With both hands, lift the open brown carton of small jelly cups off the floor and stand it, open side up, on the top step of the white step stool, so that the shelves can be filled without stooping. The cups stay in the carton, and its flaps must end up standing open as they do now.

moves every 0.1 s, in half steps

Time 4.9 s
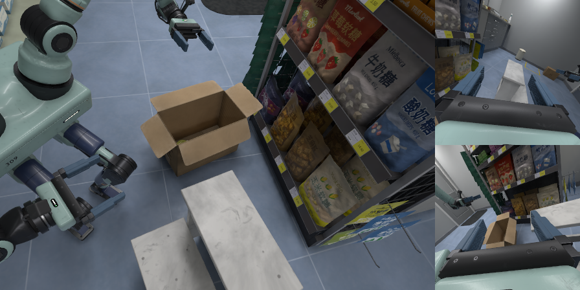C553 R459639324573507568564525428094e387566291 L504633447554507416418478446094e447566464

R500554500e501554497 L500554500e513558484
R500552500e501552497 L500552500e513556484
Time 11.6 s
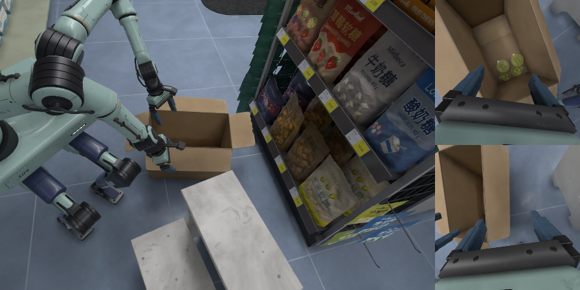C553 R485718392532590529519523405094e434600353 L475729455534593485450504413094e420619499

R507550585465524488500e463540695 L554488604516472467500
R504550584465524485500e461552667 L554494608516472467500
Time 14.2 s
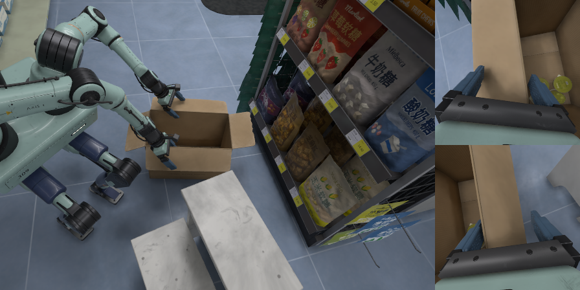C553 R486753412549587499504496400094e425637391 L487747486559581509479526406094e398652499

R501502470e496494508 L499502530
R501500477e494494509 L500500524
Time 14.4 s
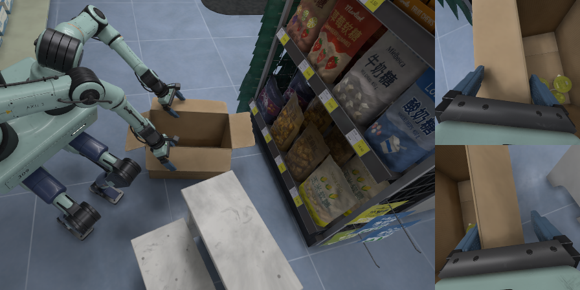C553 R486753412549587500504497400094e425637392 L487747486559581508479525406094e399651499

R501498480498500501500
R503498479
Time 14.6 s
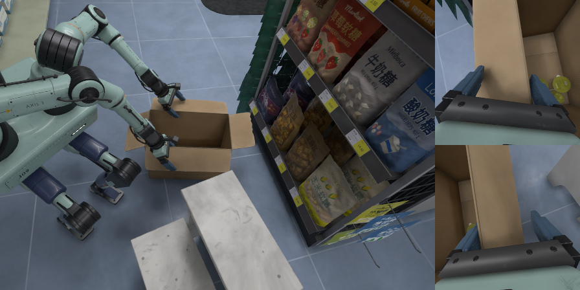C553 R486753411548587500505497400094e424637393 L487748486559581507478523405094e399650499

L498498526
hold
hold
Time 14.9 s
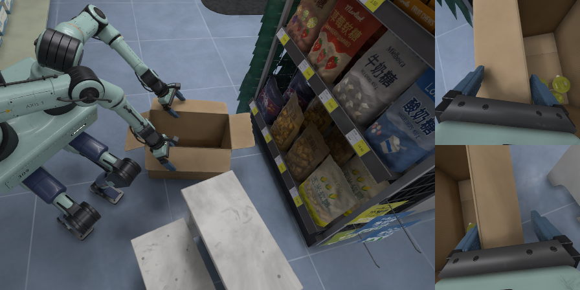C553 R486753411548588500505498400094e424637393 L487748486559581506478523405094e399650499

R505496482 L498496526
R505488482e514486478 L496488527e502482503
R505474482e522472465 L496474527e506466505
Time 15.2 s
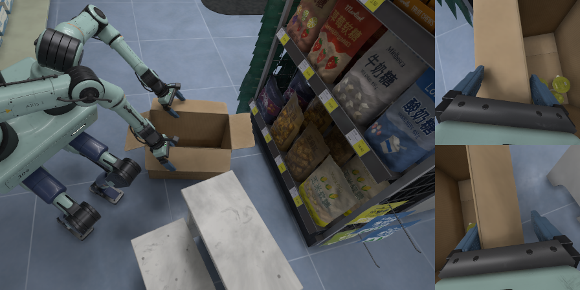C553 R486753411548588500505497400094e425636393 L487747486559581506479523405094e399650499

R505458482e527456455 L498456526e507446507
R505440482e527444450 L498438526e507432510
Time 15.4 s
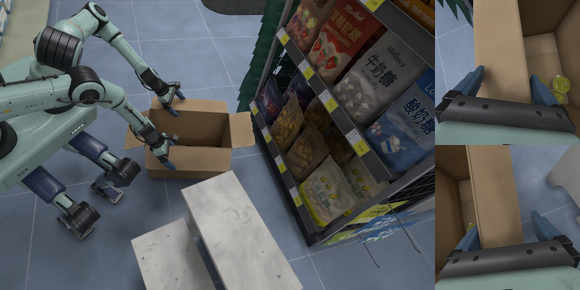C553 R486750411548588500505497400094e426634390 L487745486559581506479523405094e400647500

R506432481e523436453 L498430526e506426508
R506434481499500498500e516440460 L500432524e503430508
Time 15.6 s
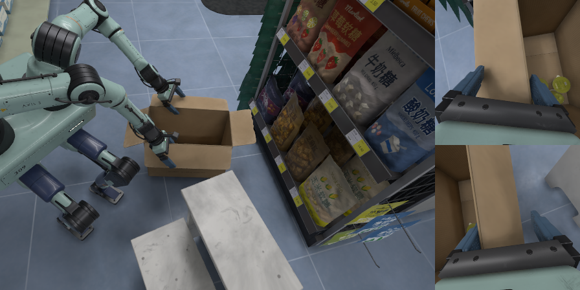C553 R486745411548588500505497400094e428629387 L487740486558581506479523405094e400642501

R508436480e512442465 L500434524e505432507
R506440481e510446469 L500440524e503438505
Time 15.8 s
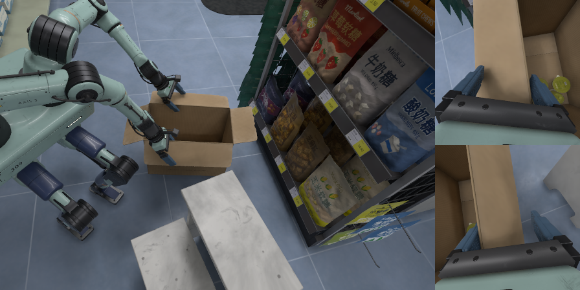C553 R486740411548588500505497400094e429625384 L487735486559581506479523405094e401637501

R506442481e507450471 L500442524e503438505
R506442481e508450473 L500442524e502438503
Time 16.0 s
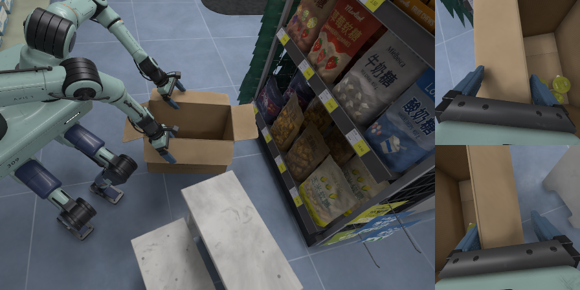C553 R486736411549587500505498400094e429621383 L487731486559581506479523405094e401632501

R506442481e506448474 L500440524e502436503
R506440481e508448473 L500438524e502434503
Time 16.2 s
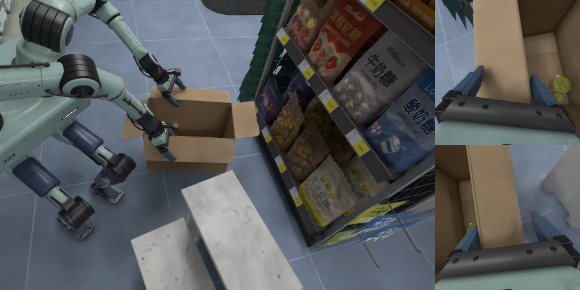C553 R486732411549587500505497400094e429618381 L487727486559581506479523405094e402627502

R506440481e508448473 L500438524e502434503
R506442481e508448473 L500440524e502436503
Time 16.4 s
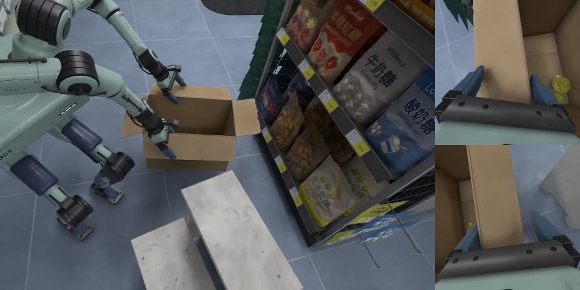C553 R486728411549587500505497400094e430614380 L487723486559581506479523405094e402623502

R506446481e508452476 L498446526e501440502
R505444482e508450473 L498444526e503438501
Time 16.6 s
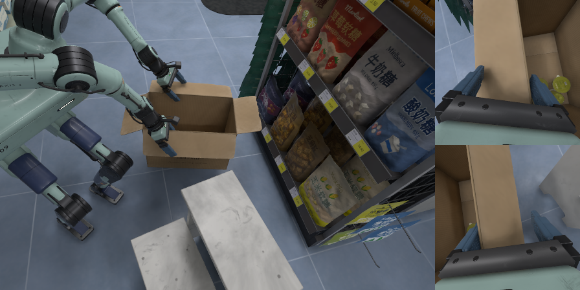C553 R486724411549587500505498400094e430610378 L487719486559581506478523405094e402618502

R505440482e510448472 L498440526e504432502
R505440482e510448469 L498438526e504430502
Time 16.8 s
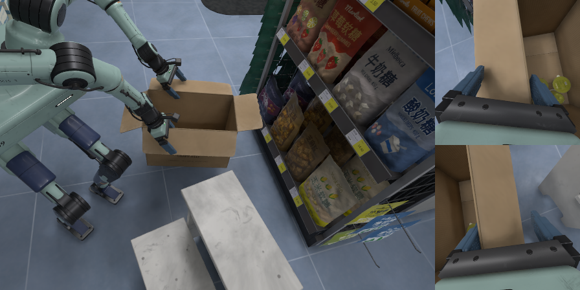C553 R486719411549587500505497400094e430606377 L487714486559581506479523405094e403614502

R505444482e512452468 L498442526e503434501
R505454482e510462469 L498452526e503444498
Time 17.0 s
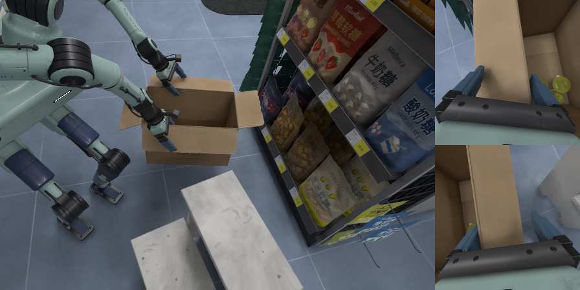C553 R486714411549587500505498400094e431603375 L487709486558581506479523405094e403609502

R505468482e509478467 L498466526e504456499
R505482482e508490473 L498480526
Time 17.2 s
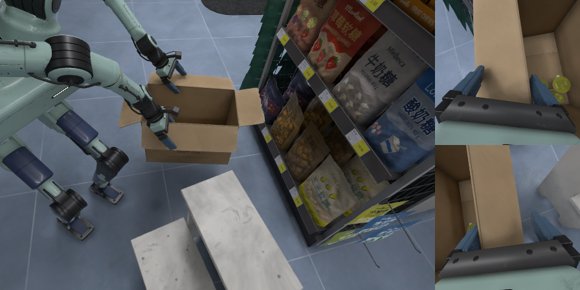C553 R486711411549587500505498400094e431601373 L487706486559581506478523405094e404605502

Re506496481
hold
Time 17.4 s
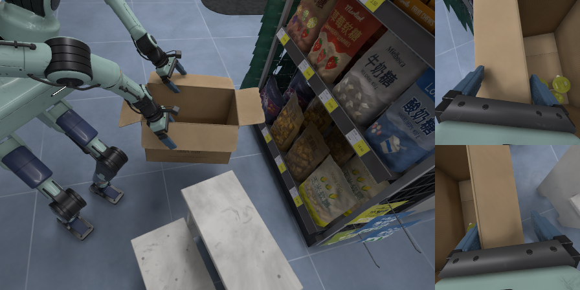C553 R486711411548587500505498400094e432601372 L487706486559581506479523405094e404604502

hold
L498494526
hold
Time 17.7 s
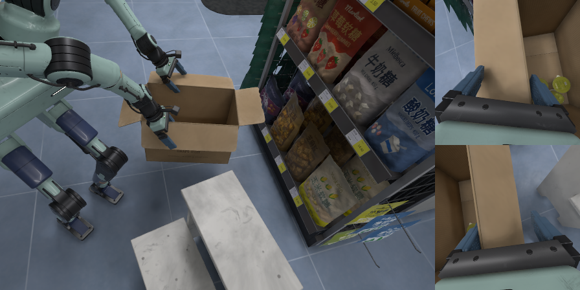C553 R486711411548587500505498400094e432601372 L487706486559581506478523405094e404604502

hold
R505480482497504499500 L506480523507500500500
R506464481497506499500 L515464519507504500500
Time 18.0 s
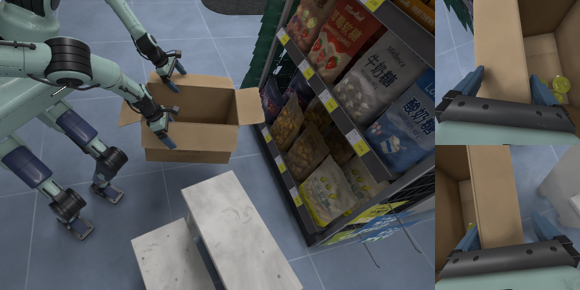C553 R486711411548588500505498400094e432600372 L487705486558581506478523405094e404604502

R507442478497510499500 L526442514507508500500
R506426477497512499500 L534426511509510499500
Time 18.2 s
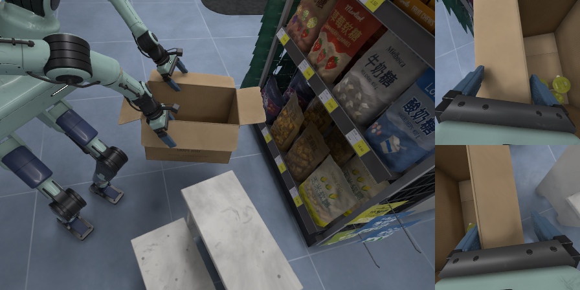C553 R486707411548588499503497400094e432597372 L489702486558581505477523406094e406600502

R506410474497516499500 L542408508507512500500
R507396471497516499500 L547394505507514500500
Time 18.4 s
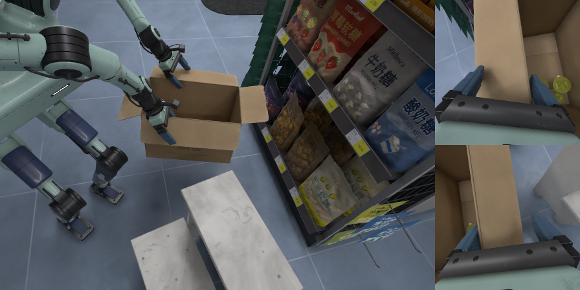C553 R486701410548588497499497400094e433592371 L491696485559581504474523406094e409594503

R509386470499518498500 L552384501507516500500
R508382466498518501500 L552380498508516497500
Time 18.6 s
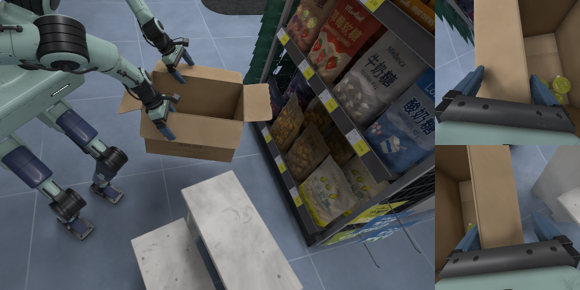C553 R487693409548587495495497400094e434585369 L495688484558581501469523408094e414585502

R508380466498518501500 L553378496508516497500
R509380463498516501500 L550378492506516498500
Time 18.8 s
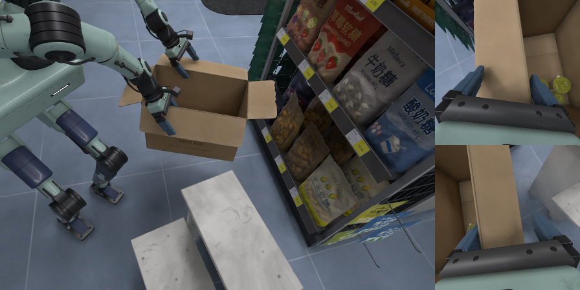C553 R487684408548587493490497401094e434578367 L499679482559581498465523409094e417576501

R507380461497516499500 L552378491506514498500
R508382458497516499500 L551378487506514498500
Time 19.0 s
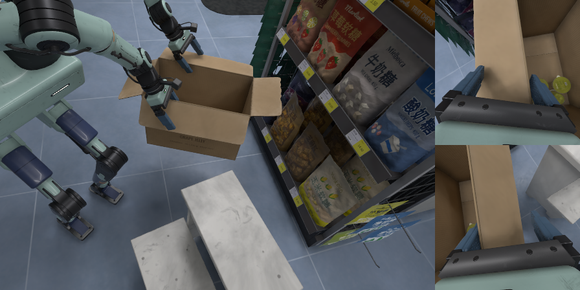C553 R488675407547588491486498401094e433572365 L503670480558581495461523411094e421566497

R508382456497516499500 L554380483508514497500
R510384454498516501500 L553382481508514497500
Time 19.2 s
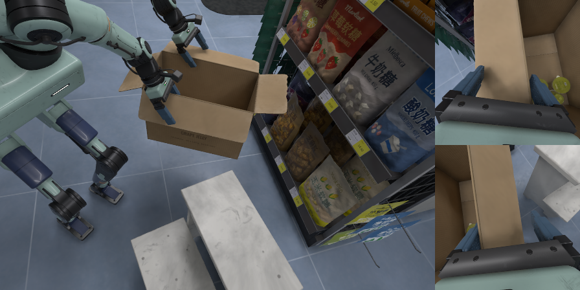C553 R488666405547587489482497402094e432565362 L506661477558581493457523412094e425556493

R511386452498516501500 L555384477508514497500
R511386449498518501500 L555384474508514497500
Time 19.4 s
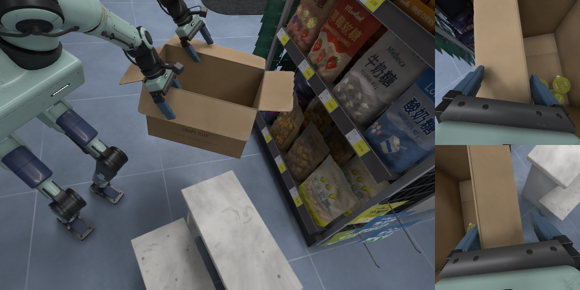C553 R489658402547588487478497402094e431560359 L510653474558581491454523414094e428548487

R512388446497518499500 L557386471508514497500
R512390443497516499500 L558388468508514497500
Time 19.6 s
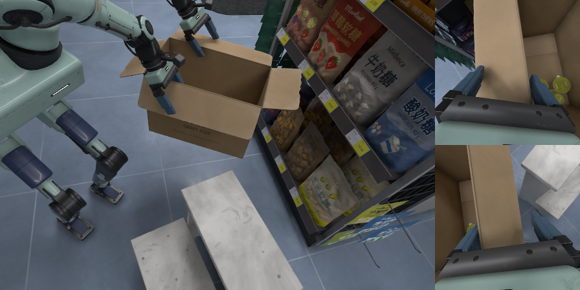C553 R490649400546588485474497404094e430555357 L514644471558581488450523417094e432540479

R513394441497516499500 L559390462508514497500
R513396438498516501500 L561394458508514497500
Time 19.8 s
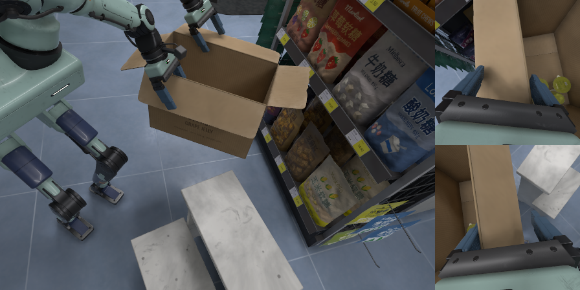C553 R491641397546587483470497405094e428551354 L518636466557581486446523419094e435533471

R513400433498518501500 L564396452507514495500
R513404431498518501500 L565402446507514495500
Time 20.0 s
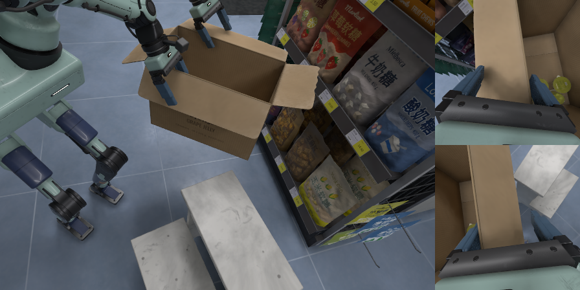C553 R492634393545588481466497406094e426547351 L522629461556581483443523421094e437528463

R513410426498518501500 L566406441507514495500
R513416423498518501500 L567412438507516495500
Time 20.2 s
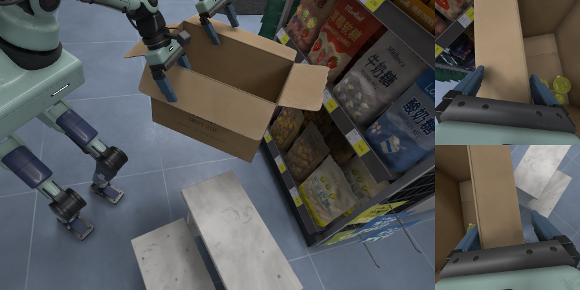C553 R494627389544588479461497408094e424544349 L527622456555581481440523424094e438526457

R513424419500520500500 L566418431507516495500
R514430413497520499500 L567426425505516494500
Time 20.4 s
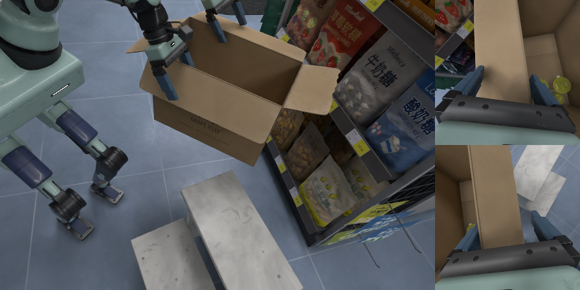C553 R495621384542588477457497410094e423542346 L531616449554581478436523427094e440524453

R513438409497520499500 L567436418505516494500
R511446406498518501500 L568442412505516494500
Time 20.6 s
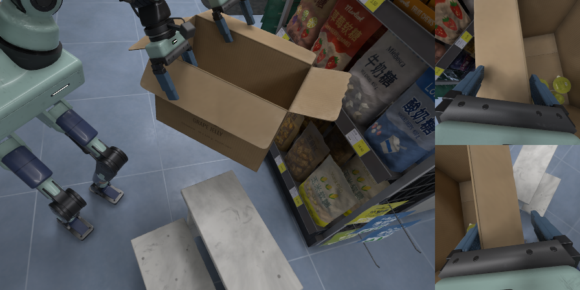C553 R496616378541587475452497412094e421540344 L536611442553581476432523430094e441524450

R510456401498520501500 L565452407505516494500
R508464398498520501500 L563460404504516495500
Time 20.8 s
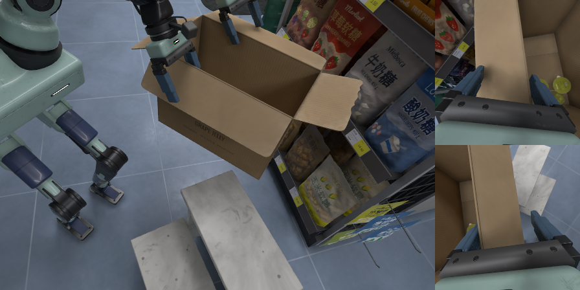C553 R498613372540588473448497414094e420539341 L540608434552581473429523433094e443525449

R507472396498520501500 L561470401504516495500
R506478395498518501500 L558476397504516495500
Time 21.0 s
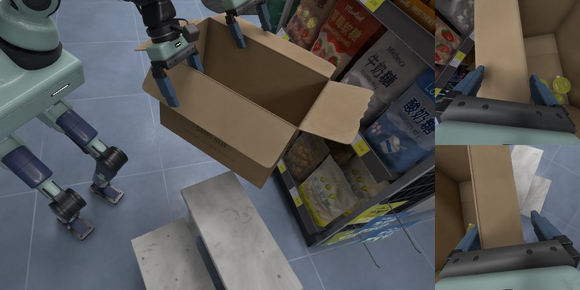C553 R499611366539588471444497417094e419538338 L544606425550581471426523437094e447527447

R503486391498518501500 L556484394505516494500e547534477
R501492391498518501500 L552488392504516492500
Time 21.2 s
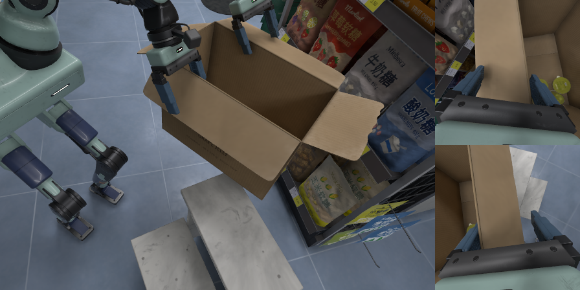C553 R499610360538588470441497419094e419537335 L547605418549582469424523439094e450529445

R498498390498518501500 L549496391503516493500
R495504390498516501500 L547500391503516493500
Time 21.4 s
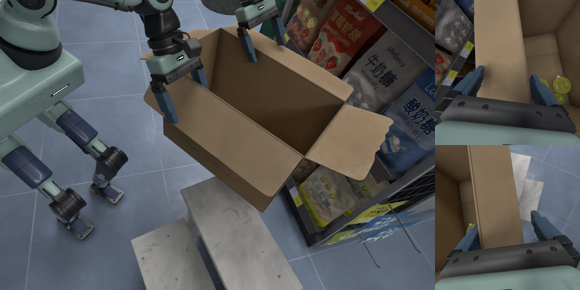C553 R500610351536588468437497423094e418537332 L551605406547581467421523444094e454532443

R494508388498516501500 L543506389503514493500
R493512386498516501500 L540508388503514493500
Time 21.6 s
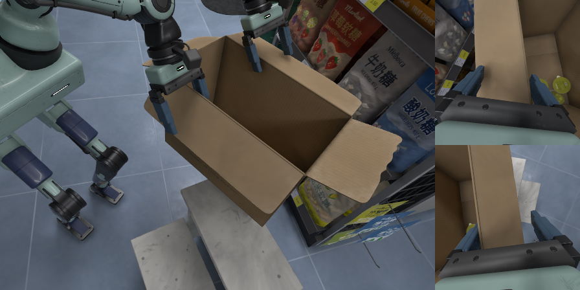C553 R500610344534588466434497425094e417537329 L554605397546581464418523447094e458535440

R490514386498516501500 L537512388503514493500
R488516387498516501500 L536514389503514493500
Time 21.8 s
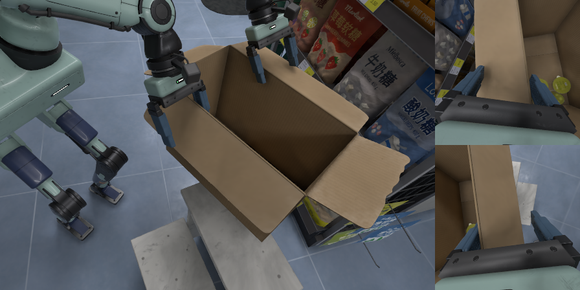C553 R501611338533588465431497427094e417538326 L555606389545581463417523450094e462539435

R486520386498514501500 L533518388503512493500
R486522386498514501500 L530518388503512493500
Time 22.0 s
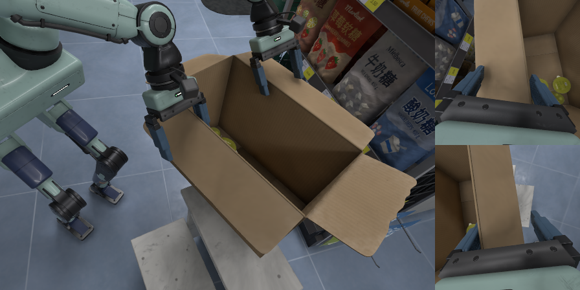C553 R500613329532588463428497431094e416538324 L557608377543581461414523454094e466543430

R482522389498512501500 L526518393503510493500
R481522394498512501500 L523518399503510493500
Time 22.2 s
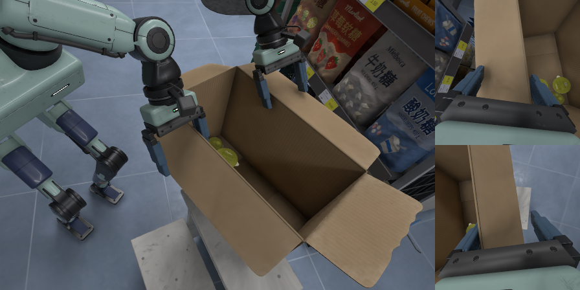C553 R500615321530587462426497433094e415539321 L559610368542581460413523457094e469547424

R481518404500510500500 L520516412503508493500
R481516416500510500500 L519514424503508493500
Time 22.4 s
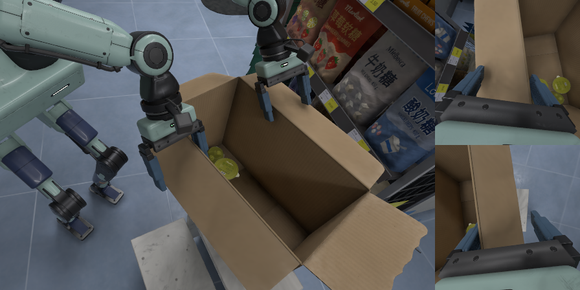C553 R499617314529587461424497435094e414539318 L559612359541581458412523459094e471551419

R483514425498508501500 L518510437503506493500
R482514435498508501500 L517512450503506493500
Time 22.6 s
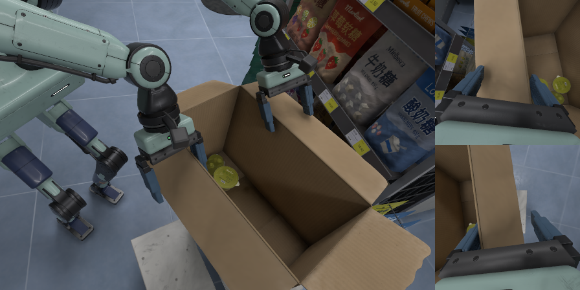C553 R499619309529587461422497437094e414540316 L560614353540581458411523461094e472554414

R484518448 L515516465
R486526461 L514524481
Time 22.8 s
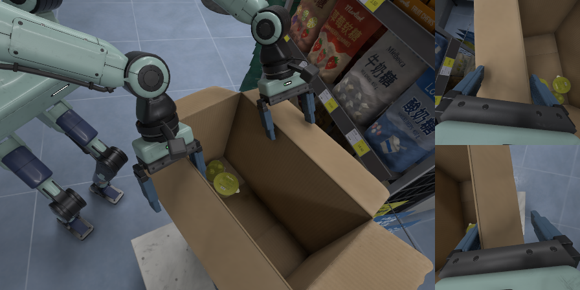C553 R498620306528587460421497438094e414541315 L560615348539581457410523463094e473557411

R486534473 L515530497
R489536481 L514534507
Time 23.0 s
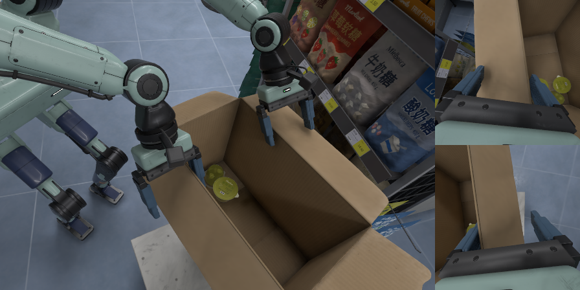C553 R498622304528587460421497439094e414542314 L560618346539581457410524463094e473558409

R490536485 L515532512
R489530488 L515528514
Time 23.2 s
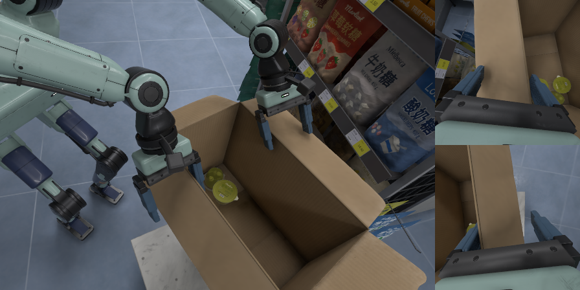C553 R498626304528587460421497439094e415543314 L560621346539581457410524463094e473560409

R490520490 L516516516
L514506517
